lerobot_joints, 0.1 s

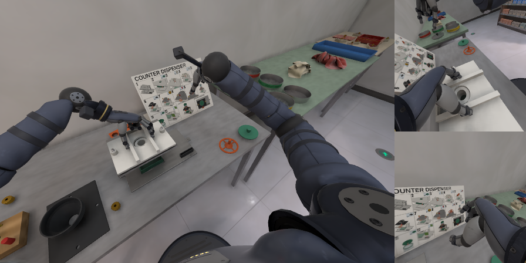R joints 63 39 -43 113 25 -95 82, 627 -205 286, 45 21 -87, 79 -54 29, 43, tips 15 7 124, 15 87 125, 6 44 74, -10 40 66, -22 39 59. L joints 74 33 -68 83 109 -75 -23, 521 56 158, -34 -10 -94, -27 96 -1, 80, tips 15 2 125, 23 -93 126, 7 -93 125, -10 -43 56, -22 -42 51. Torso joints 596. Base. Head -21 47. Camera 125 -28 567, 64 -24 -73, -35 -94 0
{"right_j1.pos": 62.9, "right_j2.pos": 39.2, "right_j3.pos": -43.0, "right_j4.pos": 113.5, "right_j5.pos": 25.0, "right_j6.pos": -94.8, "right_j7.pos": 81.6, "right_grip.pos": 45, "right_thumb_x.pos": 15.1, "right_thumb_y.pos": 7.2, "right_thumb_z.pos": 124.0, "right_index_x.pos": 14.6, "right_index_y.pos": 86.7, "right_index_z.pos": 125.4, "right_middle_x.pos": 6.2, "right_middle_y.pos": 43.7, "right_middle_z.pos": 74.1, "right_ring_x.pos": -10.1, "right_ring_y.pos": 40.3, "right_ring_z.pos": 65.7, "right_little_x.pos": -21.7, "right_little_y.pos": 39.4, "right_little_z.pos": 59.3, "left_j1.pos": 73.8, "left_j2.pos": 33.1, "left_j3.pos": -68.4, "left_j4.pos": 83.5, "left_j5.pos": 108.6, "left_j6.pos": -74.8, "left_j7.pos": -22.7, "left_grip.pos": 83, "left_thumb_x.pos": 15.2, "left_thumb_y.pos": 1.9, "left_thumb_z.pos": 124.9, "left_index_x.pos": 23.4, "left_index_y.pos": -92.7, "left_index_z.pos": 125.7, "left_middle_x.pos": 6.8, "left_middle_y.pos": -92.8, "left_middle_z.pos": 125.4, "left_ring_x.pos": -9.9, "left_ring_y.pos": -43.0, "left_ring_z.pos": 56.0, "left_little_x.pos": -21.9, "left_little_y.pos": -42.1, "left_little_z.pos": 50.9, "t1.pos": 595.5, "forward.pos": 0.0, "left.pos": 0.0, "turn_left.pos": 0.0, "pan.pos": -20.8, "tilt.pos": 46.8}

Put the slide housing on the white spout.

{"right_j1.pos": 62.9, "right_j2.pos": 39.2, "right_j3.pos": -43.0, "right_j4.pos": 113.5, "right_j5.pos": 25.0, "right_j6.pos": -94.8, "right_j7.pos": 81.6, "right_grip.pos": 45, "right_thumb_x.pos": 14.6, "right_thumb_y.pos": 7.1, "right_thumb_z.pos": 124.1, "right_index_x.pos": 14.5, "right_index_y.pos": 86.9, "right_index_z.pos": 125.3, "right_middle_x.pos": 6.2, "right_middle_y.pos": 43.6, "right_middle_z.pos": 73.4, "right_ring_x.pos": -10.1, "right_ring_y.pos": 40.3, "right_ring_z.pos": 65.9, "right_little_x.pos": -21.4, "right_little_y.pos": 39.4, "right_little_z.pos": 59.3, "left_j1.pos": 73.3, "left_j2.pos": 33.0, "left_j3.pos": -68.5, "left_j4.pos": 83.3, "left_j5.pos": 108.3, "left_j6.pos": -74.5, "left_j7.pos": -23.0, "left_grip.pos": 68, "left_thumb_x.pos": 17.3, "left_thumb_y.pos": -39.1, "left_thumb_z.pos": 121.8, "left_index_x.pos": 21.8, "left_index_y.pos": -70.2, "left_index_z.pos": 125.5, "left_middle_x.pos": 6.5, "left_middle_y.pos": -71.4, "left_middle_z.pos": 122.9, "left_ring_x.pos": -10.0, "left_ring_y.pos": -42.8, "left_ring_z.pos": 55.9, "left_little_x.pos": -21.6, "left_little_y.pos": -42.1, "left_little_z.pos": 50.8, "t1.pos": 595.6, "forward.pos": 0.0, "left.pos": 0.0, "turn_left.pos": 0.0, "pan.pos": -20.8, "tilt.pos": 46.8}
